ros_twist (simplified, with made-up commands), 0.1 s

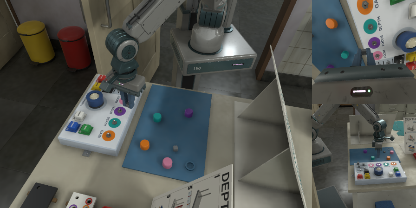R 428 -396 87, 0 0 -100, -58 -82 0, 13. Camera 959 -401 645, -67 12 -73, 17 99 1

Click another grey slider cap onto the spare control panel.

twist: {linear: {x: -0.234, y: -0.058, z: -0.006}, angular: {x: 0.00, y: 0.00, z: 0.40}}
gripper: {position: 0.000}
